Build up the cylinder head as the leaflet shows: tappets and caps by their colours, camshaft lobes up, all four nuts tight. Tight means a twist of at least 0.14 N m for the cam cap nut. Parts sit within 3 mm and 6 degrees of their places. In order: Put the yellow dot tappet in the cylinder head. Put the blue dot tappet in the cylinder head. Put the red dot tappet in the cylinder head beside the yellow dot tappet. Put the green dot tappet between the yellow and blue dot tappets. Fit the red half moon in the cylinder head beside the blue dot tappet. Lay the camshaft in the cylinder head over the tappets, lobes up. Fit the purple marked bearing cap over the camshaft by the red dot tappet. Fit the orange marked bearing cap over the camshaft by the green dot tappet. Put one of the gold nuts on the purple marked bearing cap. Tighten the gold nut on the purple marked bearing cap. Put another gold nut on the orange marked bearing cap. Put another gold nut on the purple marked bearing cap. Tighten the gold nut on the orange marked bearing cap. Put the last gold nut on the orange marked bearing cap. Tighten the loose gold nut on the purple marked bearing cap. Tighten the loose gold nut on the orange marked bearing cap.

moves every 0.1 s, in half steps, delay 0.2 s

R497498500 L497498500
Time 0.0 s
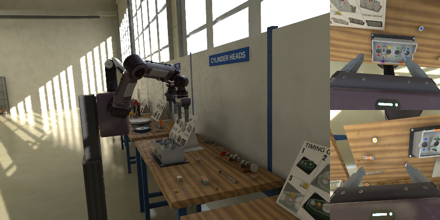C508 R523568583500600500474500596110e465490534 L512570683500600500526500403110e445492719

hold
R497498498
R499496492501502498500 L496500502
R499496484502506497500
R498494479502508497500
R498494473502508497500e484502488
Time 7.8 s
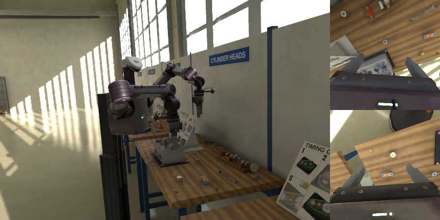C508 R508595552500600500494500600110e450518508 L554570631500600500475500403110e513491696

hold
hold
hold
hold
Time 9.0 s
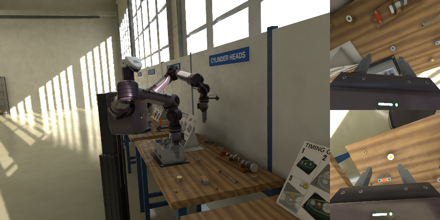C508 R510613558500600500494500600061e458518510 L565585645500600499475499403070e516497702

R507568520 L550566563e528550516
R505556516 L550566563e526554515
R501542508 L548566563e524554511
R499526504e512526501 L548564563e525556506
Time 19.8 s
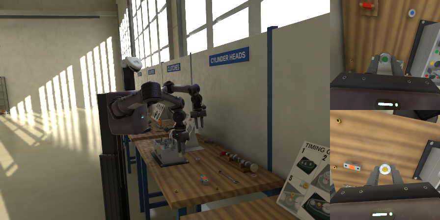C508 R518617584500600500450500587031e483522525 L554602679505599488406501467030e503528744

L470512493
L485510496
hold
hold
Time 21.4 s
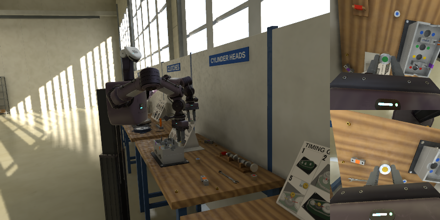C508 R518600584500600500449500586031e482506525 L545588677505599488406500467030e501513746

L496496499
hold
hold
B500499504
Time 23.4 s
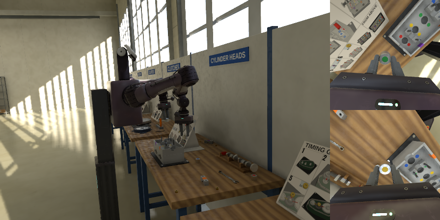C508 R526600622500600500409500542031e529505551 L496587714510599493441500419030e424512746

B496482571
B496483566
B497485561
B497487554
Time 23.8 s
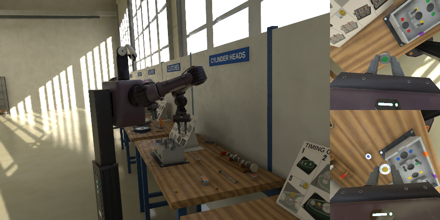C508 R523600638500600500402500518031e545505572 L470587719512599496463500407030e390512731

B498488547
R500498497 B498490539
B498492530
B498495521
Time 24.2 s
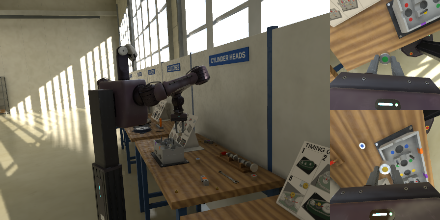C508 R519600647500600500400500503031e550505585 L455587719512599498478500403030e373512719

B499497512
hold
hold
hold
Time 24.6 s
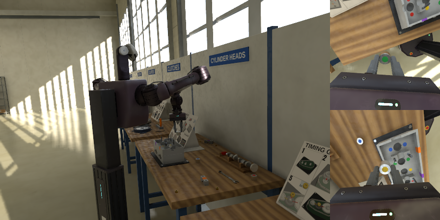C508 R518600649500600500400500499031e552505589 L450587719512599498482500402030e369512715

hold
hold
R487502508500498500500
R473506522500494500500
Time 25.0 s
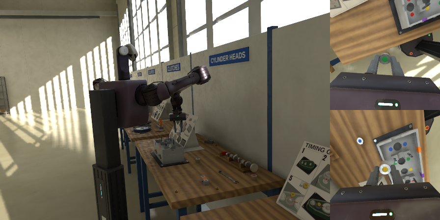C508 R518600649500600500400500499031e552505589 L451588719512599498482500402030e369512715

R460510537500488500500
R450512547500484500500
R442516554500478500500
R438520556503474500500e462508577
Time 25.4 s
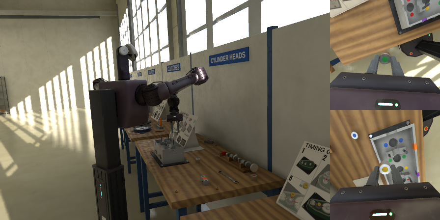C508 R510603657500600499400500491031e548506600 L451587719512599498482500402030e369512715

R444522548503478500500e461508568
R457522538502484501500e466512555
R472520524502490501500
R486518512
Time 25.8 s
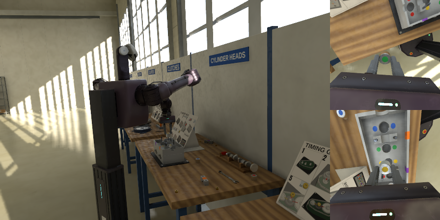C508 R498608668500600500403500475031e540508615 L450587719512599498482500402030e369512715

R496510502500498500500
hold
hold
R498498496
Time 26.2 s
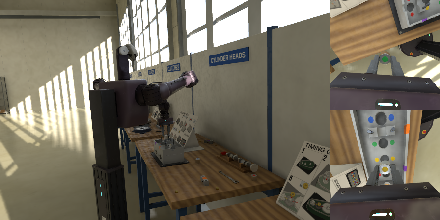C508 R496610670500600500404500473031e538510618 L451587719512599498482500402030e369512715

hold
hold
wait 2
R501514496
R501528496
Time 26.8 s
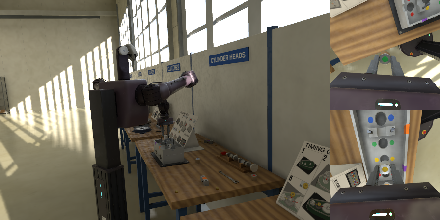C508 R496610670500600500404500473031e538510618 L451587719512599498482500402030e369512715

R500534497
R501534498
R500534497
R500530497
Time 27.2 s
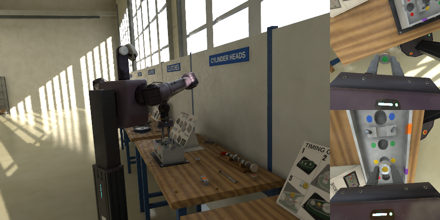C508 R496616670500600500404500473031e538513619 L451587719512599498482500402030e369512715

R500524497
R501520496
R501518496
R500518497
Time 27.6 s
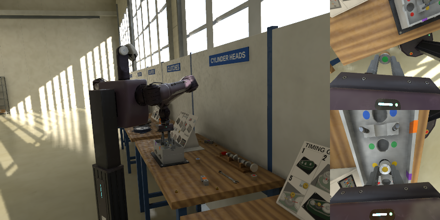C508 R496623670500600500404500473031e538518621 L451587719512599498482500402030e369512715

R498518496
R498514496e495504506
R498508496
hold
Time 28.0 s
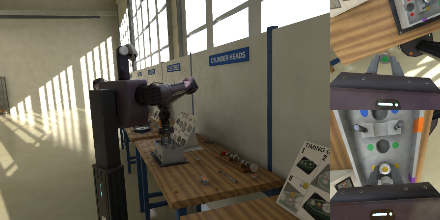C508 R496628670500600500404500473031e537520622 L451588719512599498482500402030e369512715

hold
R498500496500500500514
hold
hold
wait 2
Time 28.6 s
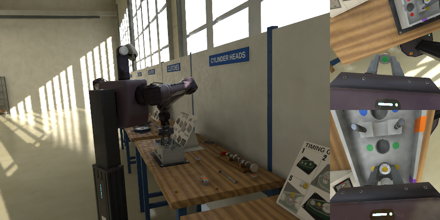C508 R496628670501600500404501473031e537520622 L451587719512599498482500402030e369512715

hold
R502494497
R502480497
R502462497
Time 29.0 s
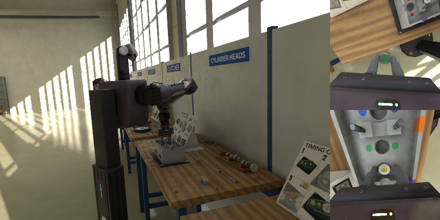C508 R496628670500600500404500473045e537520622 L451587719512599498482500402030e369512715

R508452496
R519452492
R545458486
R571464478e530472450
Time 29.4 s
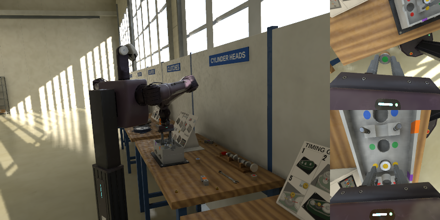C508 R497620670500600500404500473045e539515618 L451587719512599498482500402030e369512715

R589470474e530472443
R596476472e530478440
R596482469e528484439
R595490463e524488441
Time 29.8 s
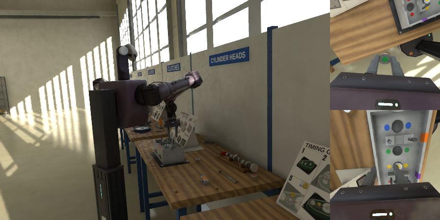C508 R511614666500600500404500473045e544510609 L451588719512599498482500402030e369512715

R589500454
R582512444
R568530433
R552544424
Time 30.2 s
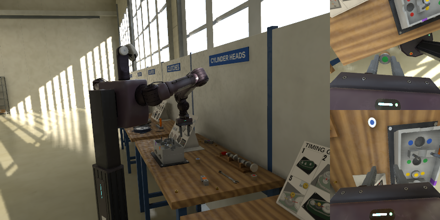C508 R532612659500600500404500473045e550508595 L451587719512599498482500402030e369512715

R534554421e520540437
R524560425e518554436
R516560435e513560442
R511552448500500500500e508554453
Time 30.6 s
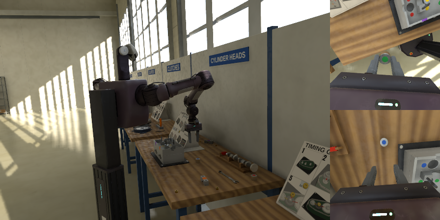C508 R545622642500600500404500473045e556517577 L451587719512599498482500402030e369512715

R507542468e502538477
R505530484
R500514493
R498502499
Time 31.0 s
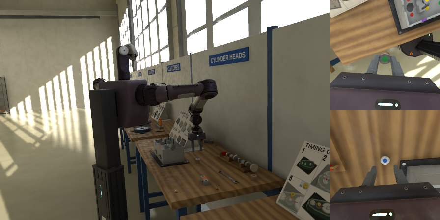C508 R547633633500600500404500472045e557525570 L451587718512599498482500402030e369512715

hold
hold
hold
hold
hold
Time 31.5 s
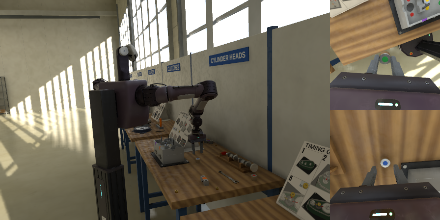C508 R547635632500600500404500473045e557526570 L451587719512599498482500402030e369513715

R500498500
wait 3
R497514498
R497530498
R498538496
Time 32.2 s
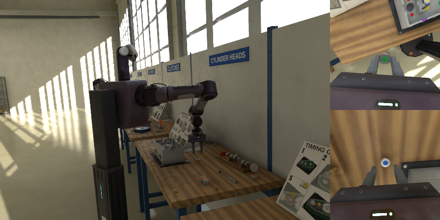C508 R547636633500600500404500473045e557526571 L451587719512599498482500402030e369513715

R500534497
R498528496
R500520497500500500478
R497512498
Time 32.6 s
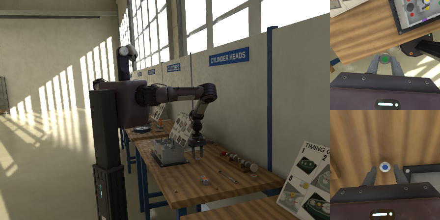C508 R547643632500600500404500473045e557530573 L451587719512599498482500402030e369513715

R498504499
hold
hold
hold
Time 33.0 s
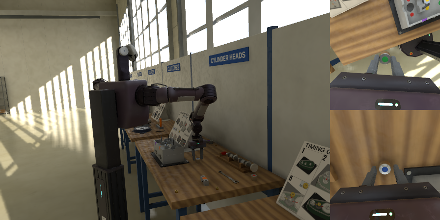C508 R547645632500600500404500473039e557531573 L451587719512599498482500402030e369513715

hold
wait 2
R498480499
R497462498
R488444499e502474491
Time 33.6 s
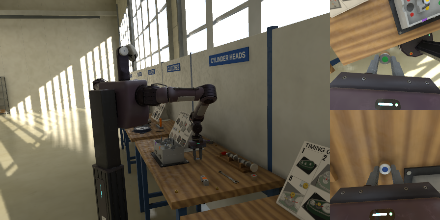C508 R547644632500600500404500473031e557531573 L451587719512599498482500402030e369513715

R478430503e499464494
R468420506
R458418506
R448420509
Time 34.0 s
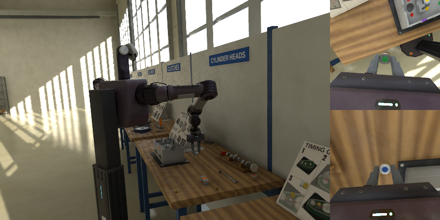C508 R544632633500600500404500473031e557525571 L451587719512599498482500402030e369512715

R437430510500500500500
R425448514
R414464515e495480554
R410480517e492486567
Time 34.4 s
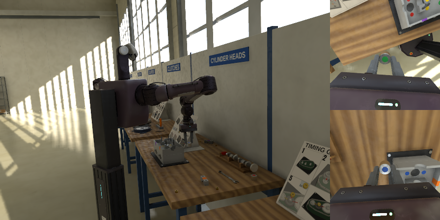C508 R529614636500600500404500473031e557518573 L451587719512599498482500402030e369512715

R410492517e490496570
R419504514e490504567
R437510510
R459516504
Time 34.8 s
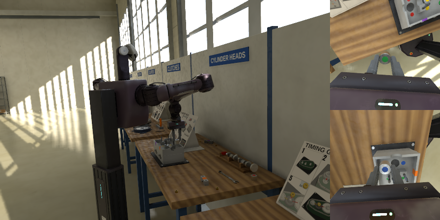C508 R512612639501600500404501472031e555516584 L451588719512599498482500402030e369512715

R477518500
R493510500
hold
hold
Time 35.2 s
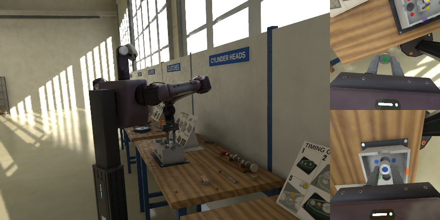C508 R504616640500600500404500472031e553519594 L451588719512599498482500402030e369512715

hold
hold
R500500497
R501500496
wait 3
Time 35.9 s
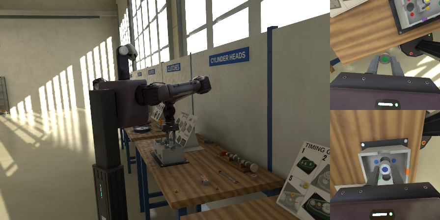C508 R504616640500600500404500473031e553519593 L451587719512599498482500402030e369512715

R500516497
R500532497
R500534497
R500530497
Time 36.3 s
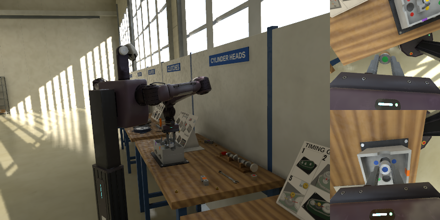C508 R504619640500600500404500473031e553521594 L451587719512599498482500402030e369512715

R500526497
R500522497
R500518497
R500518497
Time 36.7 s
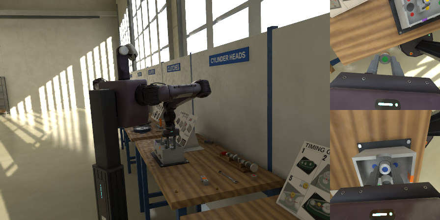C508 R504626640500600500404500472031e553525595 L451587719512599498482500402030e369512715

R500510497
hold
hold
R500500497500500500513
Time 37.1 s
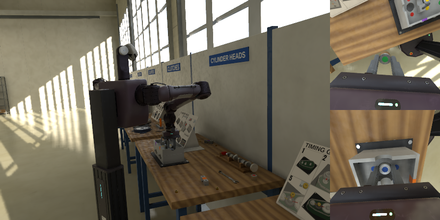C508 R504628640500600500404500472031e553527596 L451587719512599498482500402030e369512715

hold
hold
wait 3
R500488497
R500470497e501480496
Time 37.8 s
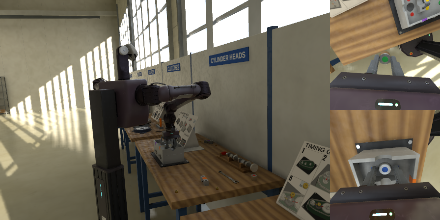C508 R504628640500600500404500472044e553527596 L451587719512599498482500402030e369512715

R506458492e502470487
R514456485e505468474
R532464471500500500503
R556478452
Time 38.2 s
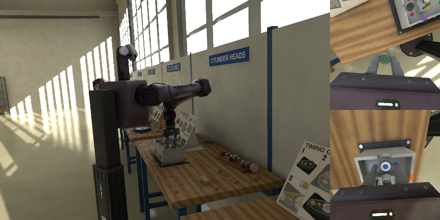C508 R505622640500600500404500472044e554523594 L451587719512599498482500402030e369512715

R574492438
R582500431
R582502431e498500389
R582502431e488504396
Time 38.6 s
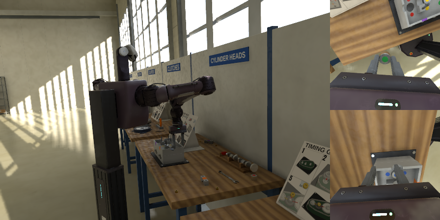C508 R518618629500600500404500473047e557520577 L451587719512599498482500402030e369513715

R582504431e481510396
R582506431e474514408
R582506434e471514418
R582506434e470518427
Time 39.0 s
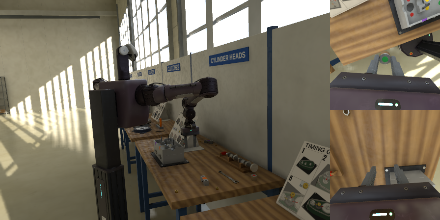C508 R537619615500600500404500473047e555521551 L451587719512599498482500402030e369512715

R580506433e468514436
R582506431
R580504433
R580504433
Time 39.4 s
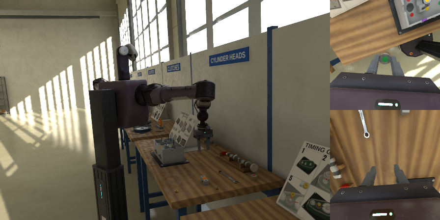C508 R558621599500600500404500473047e546526530 L451587718512599498482500402030e369512715

R580504433
R579506434
R579506434
R580504433
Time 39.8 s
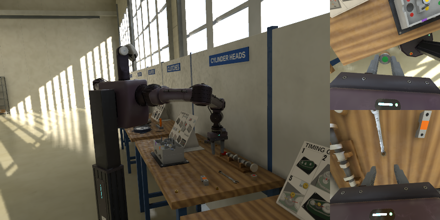C508 R574622586500600500404500473047e542528525 L451587718512599498482500402030e369512715

R579504434
R581506436
R581510436
R578516436
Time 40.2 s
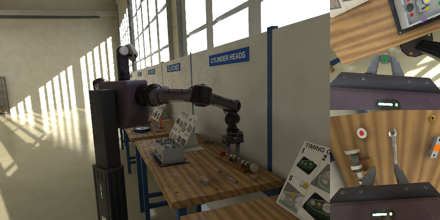C508 R595624570500600501404500472047e542528525 L451587718512599498482501402030e369512715

R569524442
R558532453
R540536467
R518532483
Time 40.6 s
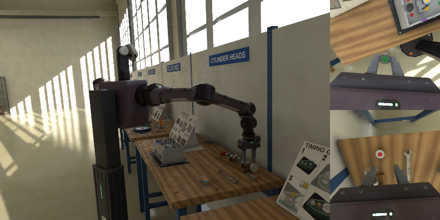C508 R610628558500600501404500473047e546528531 L451587718512599498482501402030e369512715

R502522494
hold
R497500500
hold
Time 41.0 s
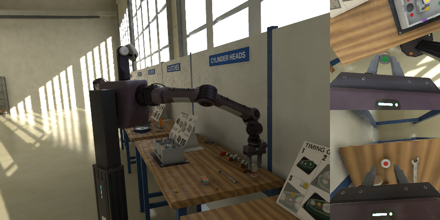C508 R614635555500600500404500472047e550530537 L451587718512599498482500402030e369512715

hold
hold
hold
R493496502
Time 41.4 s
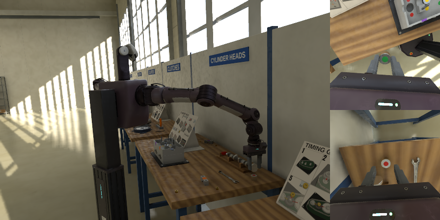C508 R614635555500600500404500473047e550530537 L451587718512599498482500402030e369512715

R493494502
hold
hold
hold
